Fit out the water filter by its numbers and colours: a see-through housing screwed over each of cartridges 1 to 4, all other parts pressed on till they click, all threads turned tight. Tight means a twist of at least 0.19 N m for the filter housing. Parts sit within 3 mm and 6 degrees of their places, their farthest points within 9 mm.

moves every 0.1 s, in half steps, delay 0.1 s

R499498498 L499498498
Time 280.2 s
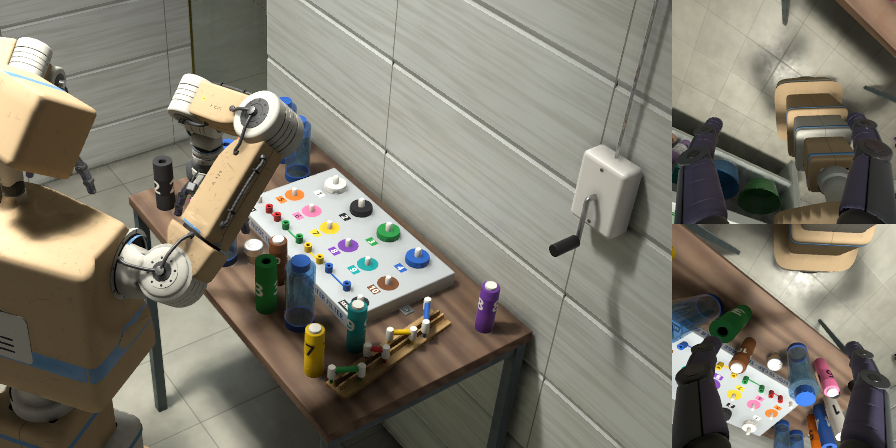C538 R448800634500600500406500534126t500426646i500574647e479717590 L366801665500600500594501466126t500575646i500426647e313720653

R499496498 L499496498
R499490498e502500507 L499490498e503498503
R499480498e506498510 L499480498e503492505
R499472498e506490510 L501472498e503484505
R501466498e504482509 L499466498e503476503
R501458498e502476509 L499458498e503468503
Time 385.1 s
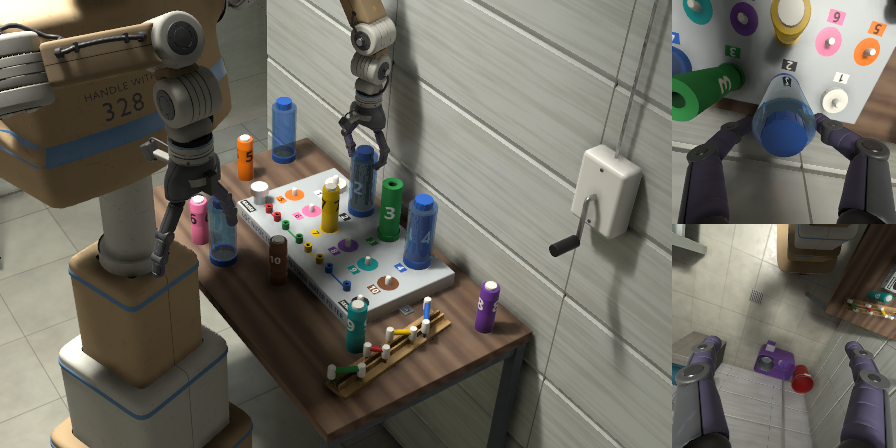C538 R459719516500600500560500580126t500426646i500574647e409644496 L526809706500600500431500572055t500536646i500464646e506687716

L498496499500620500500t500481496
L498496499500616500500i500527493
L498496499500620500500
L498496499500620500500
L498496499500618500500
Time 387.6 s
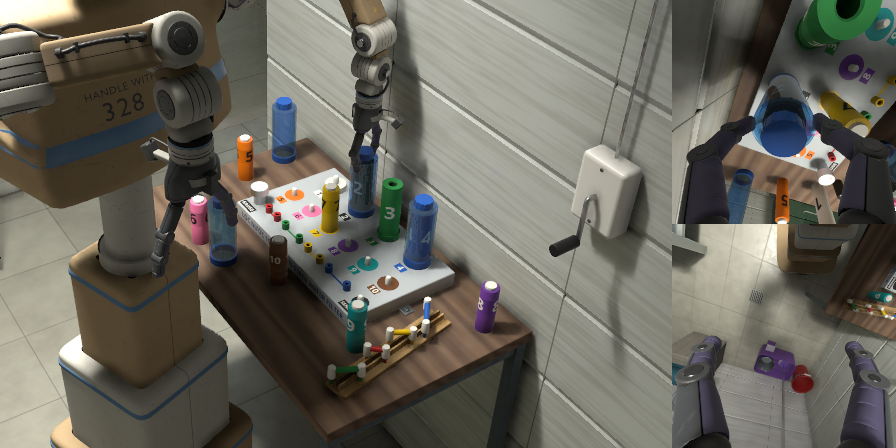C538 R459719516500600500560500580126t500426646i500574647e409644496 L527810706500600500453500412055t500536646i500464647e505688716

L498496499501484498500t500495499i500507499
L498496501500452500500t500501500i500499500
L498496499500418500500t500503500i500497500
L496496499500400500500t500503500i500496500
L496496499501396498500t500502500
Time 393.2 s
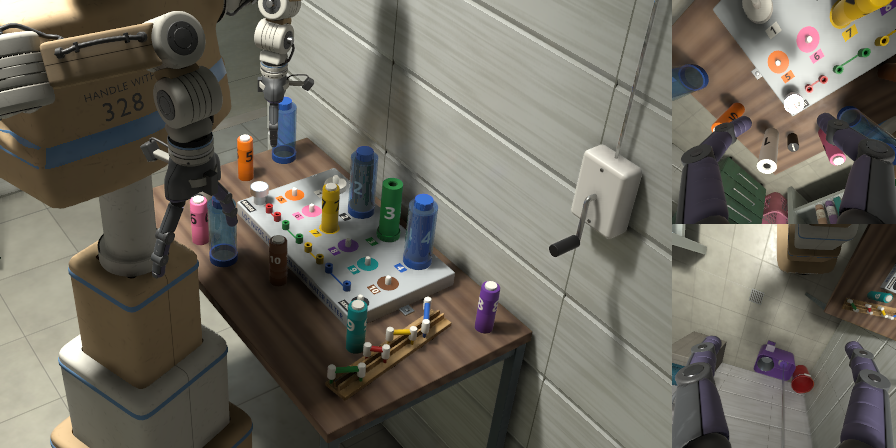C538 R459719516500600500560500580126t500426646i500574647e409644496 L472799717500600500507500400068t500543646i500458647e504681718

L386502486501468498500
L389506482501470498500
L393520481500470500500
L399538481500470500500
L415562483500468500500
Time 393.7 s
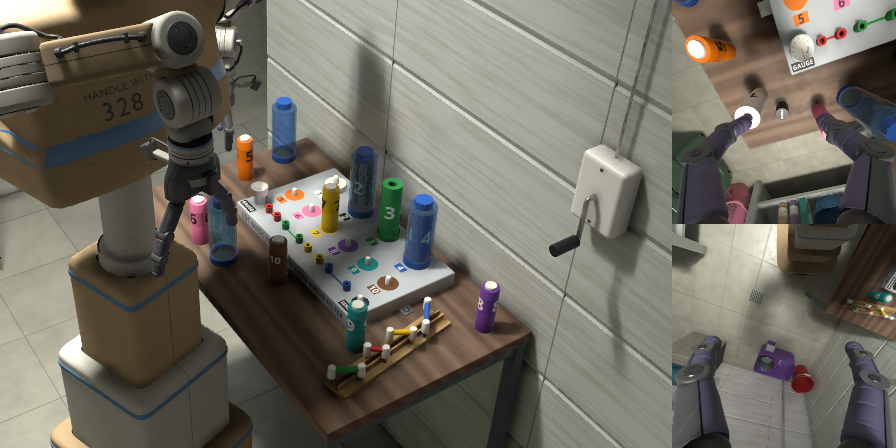C538 R459719516500600500560500580126t500426646i500574647e409644496 L444803713500600500534500406068t500543646i500458647e489699725

L431582485501468498500
L453594489501470498500
L465600492500470500500
L478596496501468502500
L488584499501468502500
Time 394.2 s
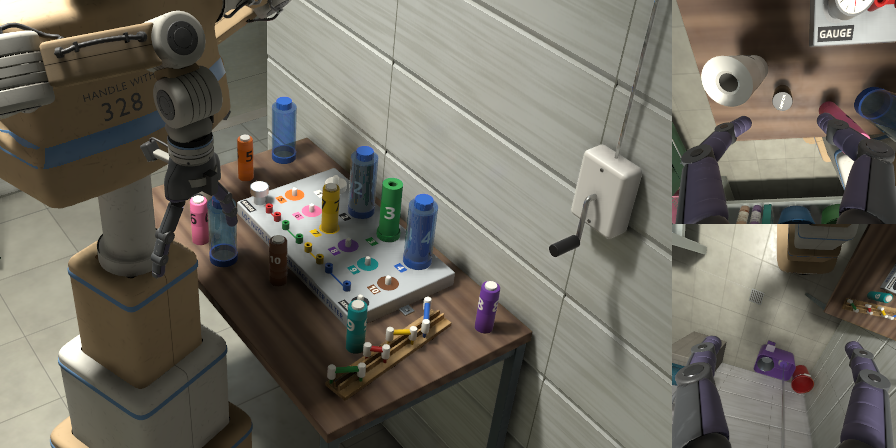C538 R459719516500600500560500580126t500426646i500574647e410644497 L430825711501600499558499419068t500543646i500458647e470717723

L494560500502474501500
L496538499502480501500
L498518499500488500500
L498506501500496500500
L498498501
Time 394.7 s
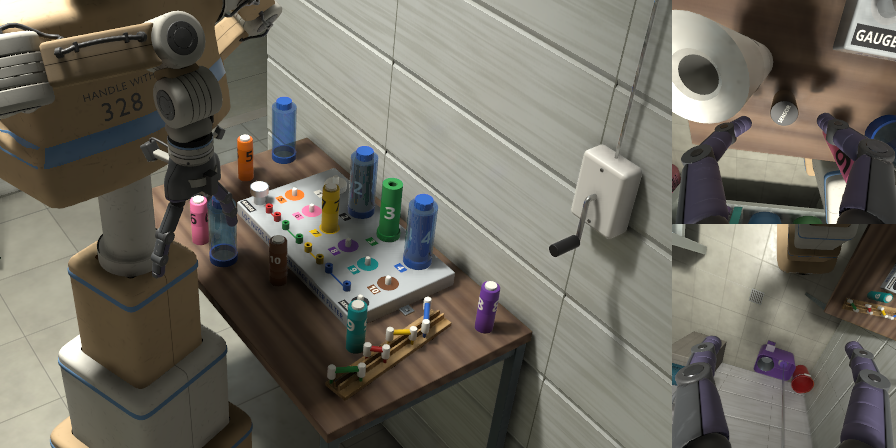C538 R459719516500600500560500580126t500426646i500574647e410644497 L429838710500600500572500431068t500543646i500458647e464725719

hold
L498498499t500494500i500506500
L498506499t500488500i500512500
L501512498t500488500i500512500
L501518498t500488500i500512500
L498520499t500488500i500512500
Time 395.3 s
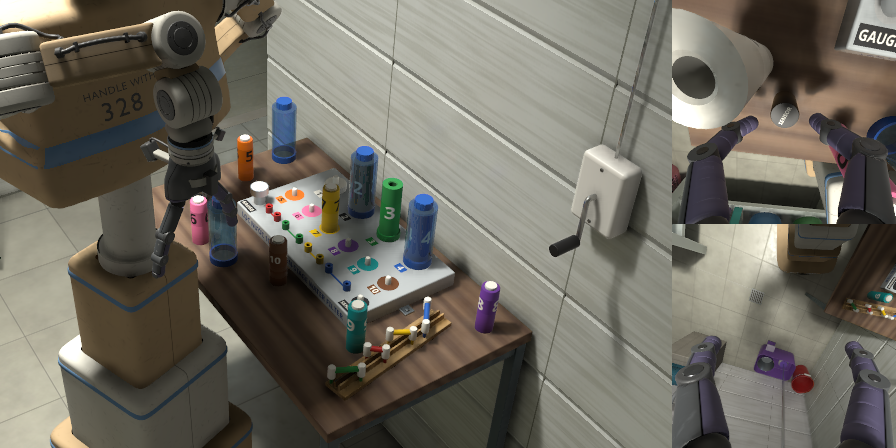C538 R459719516500600500560500580126t500426646i500574647e410644497 L429839710500600500572500431049t500533646i500467647e464726719

L498522501t500498499i500504499
L498524501t500489497i500517495
L498516501t500497499i500505499
L498508499t500486497i500518495
Lt500477491i500530487
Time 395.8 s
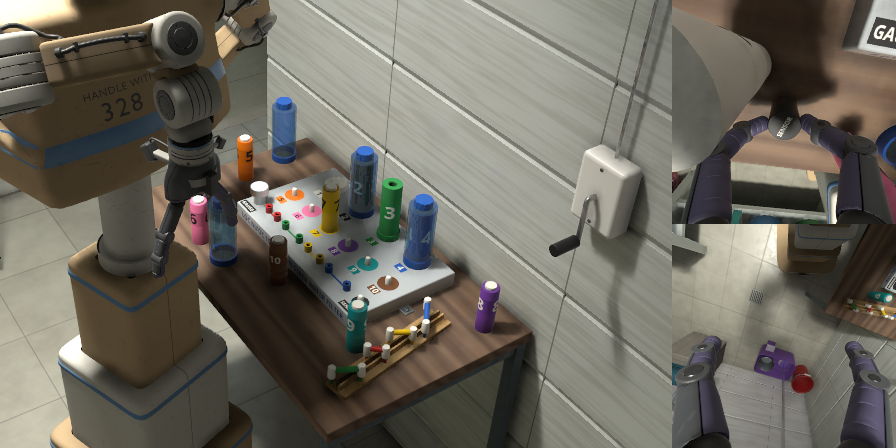C538 R459719516500600500560500580126t500426646i500574647e410644497 L429844711500600500572500431029t500524645i500478645e461729716

Lt500473488i500537482
Lt500474489
Lt500475489
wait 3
L498500499
L501484498
L505466495500498500500
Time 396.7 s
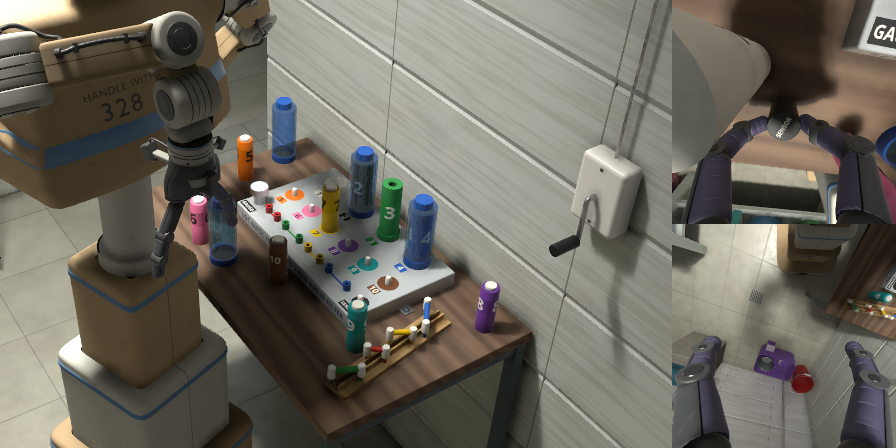C538 R459719516500600500560500580126t500426646i500574647e410644496 L429845710500600500572500431027t500522645i500478645e461729716

L520446487500484500500
L540436474500470500500
L562438461500462500500
L580450451500460500500
L588466445498458499500
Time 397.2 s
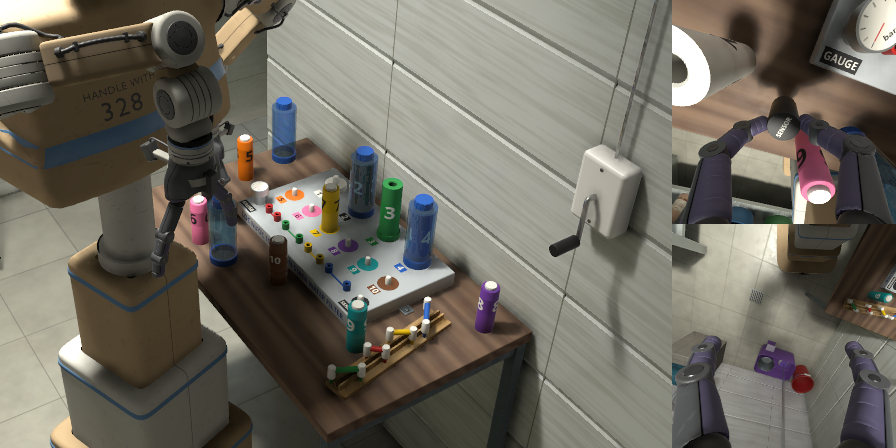C538 R459719516500600500560500580126t500426646i500574647e410644497 L439831705500600501585501447027t500522645i500478645e471720721

L590476444498458499500
L590484444499460498500
L590488442500460500500
L589490439500460500500
L587492439500460500500
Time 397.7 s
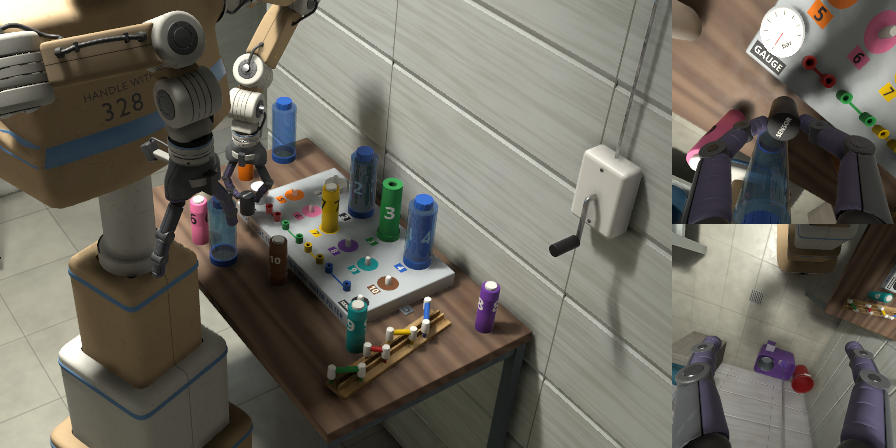C538 R459719516500600500560500580126t500426646i500574647e410644496 L463827690500600500598500481027t500522645i500478645e487713720

L586492436500460500500
L584492434500460500500
L581490431500460500500
L578492428500460500500
L576492425500460500500
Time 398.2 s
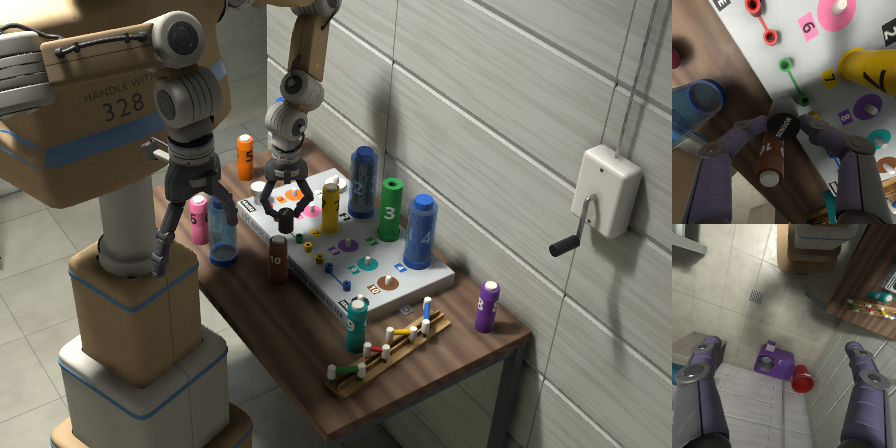C538 R459719516500600500560500580126t500426646i500574647e409644496 L486825672500600500599500516027t500522645i500478645e495714715

L573492422500458500500
L570490419501458502500
L568492417501460502500
L566492416502460501500
L564494418501460498500
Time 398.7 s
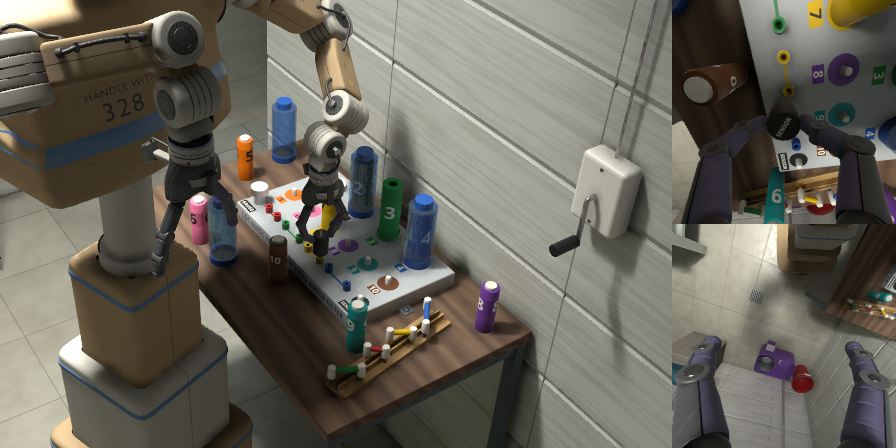C538 R459719516500600500560500580126t500426646i500574647e409644496 L505824651499600500587501550027t500522645i500478645e501725702

L564496418501460498500
L564500416500460500500
L558506423500460500500
L547512434500462500500
L533518455501466498500
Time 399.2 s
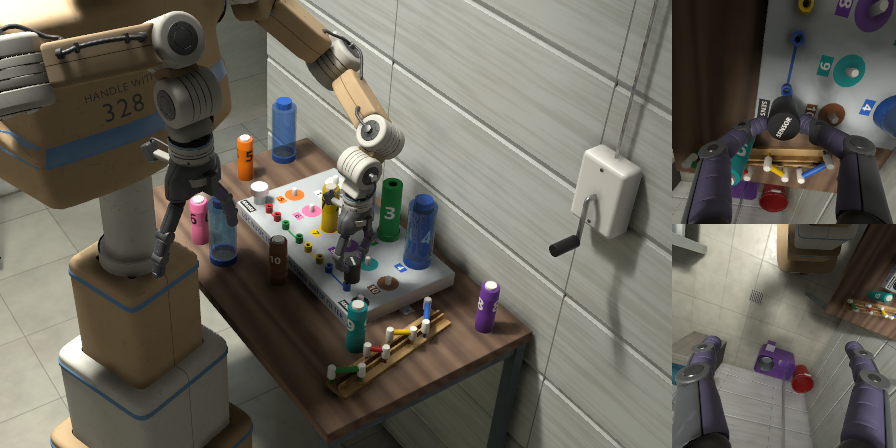C538 R459719516500600500560500580126t500426646i500574647e409644496 L521825631499600500564501577027t500522645i500478645e506734681

L516518478501474498500
L504512493501486498500
hold
hold
hold
